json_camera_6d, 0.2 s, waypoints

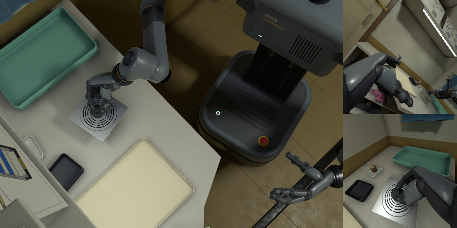R -220 -21 1314, -20 80 56, -82 -45 35, 2, tips 15 32 123, 24 57 125, 6 45 63, -14 43 56. L 309 167 1222, -91 -37 19, 42 -81 41, 96, tips 17 13 122, 29 -106 124, 6 -107 125, -18 -107 121. Camera 1362, 0 -29 -96
{"right": {"position": [-0.220, -0.021, 1.314], "rotation": [-0.537, 0.393, -0.746, -0.820, -0.452, 0.352], "gripper": 0.002, "thumb": [0.015, 0.032, 0.123], "index": [0.024, 0.057, 0.125], "middle": [0.006, 0.045, 0.063], "ring": [-0.014, 0.043, 0.056]}, "left": {"position": [0.309, 0.167, 1.222], "rotation": [0.002, -0.451, -0.893, 0.415, -0.811, 0.411], "gripper": 0.096, "thumb": [0.017, 0.013, 0.122], "index": [0.029, -0.106, 0.124], "middle": [0.006, -0.107, 0.125], "ring": [-0.018, -0.107, 0.121]}}

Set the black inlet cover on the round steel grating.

{"right": {"position": [-0.220, -0.018, 1.323], "rotation": [-0.537, 0.393, -0.746, -0.819, -0.453, 0.351], "gripper": 0.000, "thumb": [0.019, 0.042, 0.120], "index": [0.023, 0.047, 0.121], "middle": [0.006, 0.045, 0.063], "ring": [-0.013, 0.043, 0.056]}, "left": {"position": [0.309, 0.167, 1.222], "rotation": [0.002, -0.451, -0.893, 0.416, -0.811, 0.411], "gripper": 0.096, "thumb": [0.017, 0.013, 0.122], "index": [0.029, -0.106, 0.124], "middle": [0.006, -0.107, 0.125], "ring": [-0.018, -0.107, 0.121]}}
